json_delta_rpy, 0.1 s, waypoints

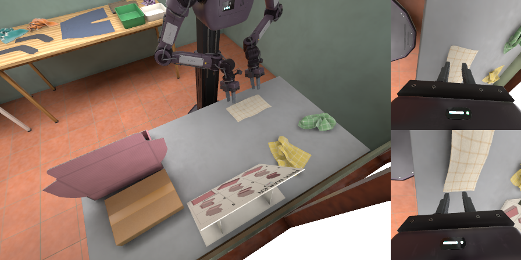R 325 -79 78, 37 0 -93, 89 27 36, 31. L 303 125 72, 50 0 -87, 83 27 48, 29. Base. Camera 924 -589 885, -52 22 -83, 45 89 -4

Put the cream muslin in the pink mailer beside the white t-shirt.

{"right": {"position": {"x": 5.9, "y": 2.1, "z": 0.9}, "rotation": {"roll": -0.4, "pitch": 1.8, "yaw": 2.7}}, "left": {"position": {"x": 1.0, "y": -1.9, "z": 1.1}, "rotation": {"roll": -1.5, "pitch": 0.9, "yaw": 2.5}}, "base": {"forward": 0.0, "left": 0.5, "turn_left": 0.0}}
